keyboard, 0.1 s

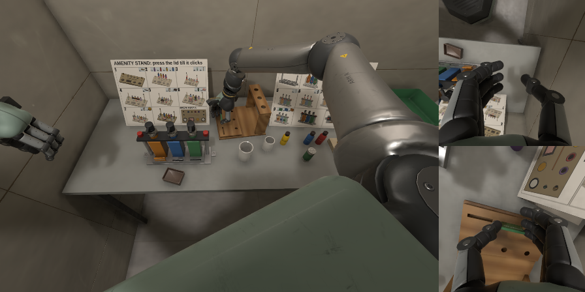R 3 616 597, -25 97 2, -48 -15 86, 33, tips 0 -27 144, 23 23 146, 0 24 146, -23 28 147. L -471 384 256, -1 100 0, -100 -1 -3, 30, tips 0 25 145, 23 -23 147, 0 -23 147, -23 -23 147. Base. Head -26 55. Camera 667, 0 82 57, 100 0 0

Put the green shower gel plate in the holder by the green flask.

R> d1 r6 x4 L> x1
